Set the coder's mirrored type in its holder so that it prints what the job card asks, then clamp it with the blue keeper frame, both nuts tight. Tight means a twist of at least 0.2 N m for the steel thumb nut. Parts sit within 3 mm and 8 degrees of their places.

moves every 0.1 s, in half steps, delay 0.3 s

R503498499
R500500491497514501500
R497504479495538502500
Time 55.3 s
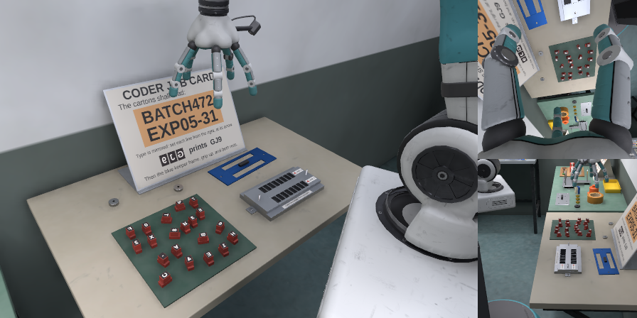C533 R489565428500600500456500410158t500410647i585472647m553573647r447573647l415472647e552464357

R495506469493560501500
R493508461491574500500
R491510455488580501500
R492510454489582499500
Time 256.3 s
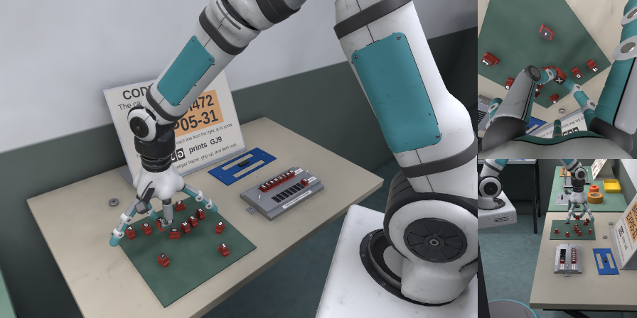C533 R469630394501600500451500587085t500483647i612464629m511514649r431595629l388464629e530494358

R614500567502496492500
R614500567502496492500
R616500568504498493500
R616500568504498491500
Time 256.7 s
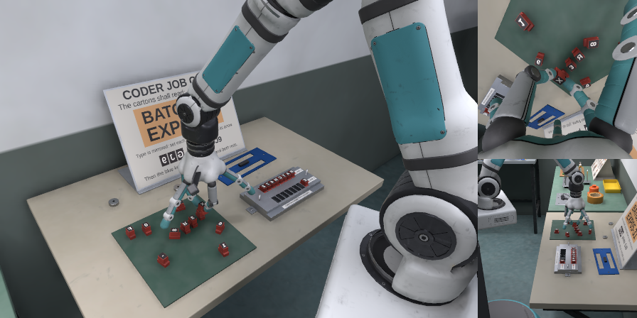C533 R493630408506600501448502586085t500483647i612464629m511514649r431595629l388464629e540491363

R614500567503496490500
R614500567502496492500
R614500567502496492500
R614500567503496490500
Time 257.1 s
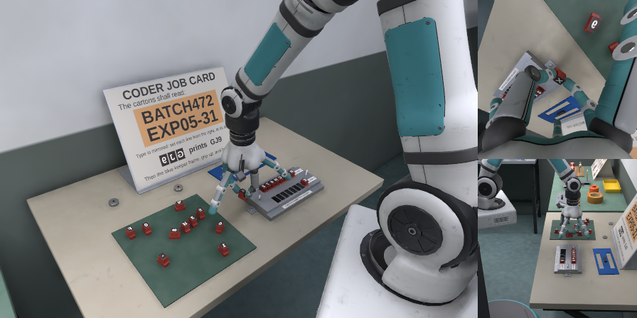C533 R517630423511599503447504584085t500483647i612464629m511514649r431595629l388464629e549490367

R609500565504496491500
R600504559504498493500
R576512544501498494500
R549516531
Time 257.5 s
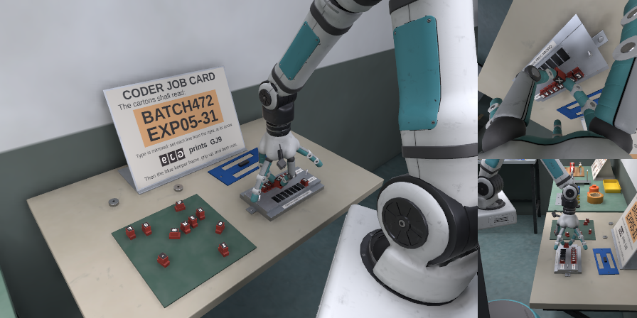C533 R542630437516599504444506583085t500483647i612464629m511514649r431595629l388464629e556491373

R523510516502498496500
hold
hold
hold
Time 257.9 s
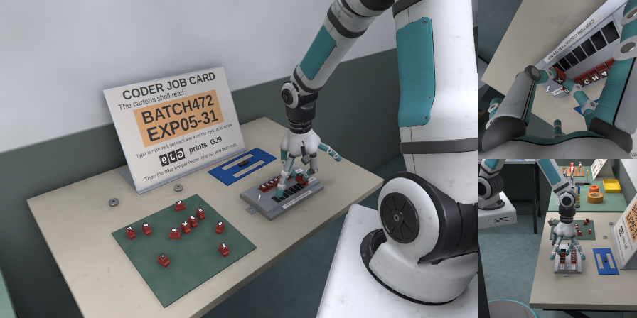C533 R554633444518598504444507582085t500483647i612464629m511514649r431595629l388464629e559493378

R501500498
hold
hold
hold
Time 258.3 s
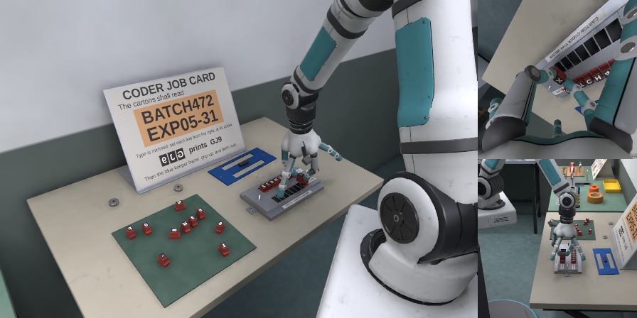C533 R553633444519598505443507582085t500483647i612464629m511514649r431595629l388464629e559493378

R499498497
hold
hold
hold
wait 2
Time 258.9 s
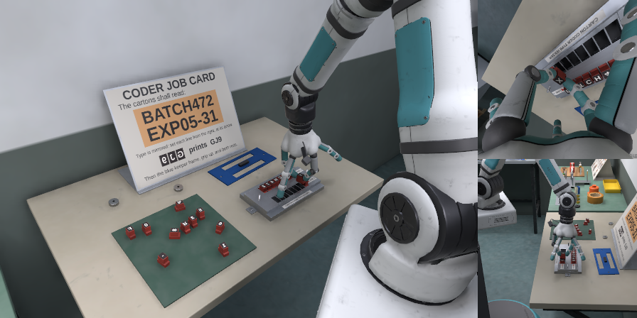C533 R553633444519598505443507582085t500483647i612464629m511514649r431595629l388464629e559493378

hold
R502498496506512501500
R504498496512520504500
R504502496507516504500
R503508499504506502500
R500514500
R501514498
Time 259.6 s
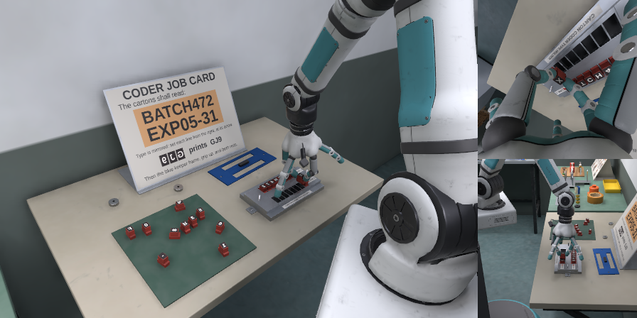C533 R554633443518598508452502588085t500483647i612464629m511514649r431595629l388464629e559492377

R501510498
R501506498
hold
R499500497
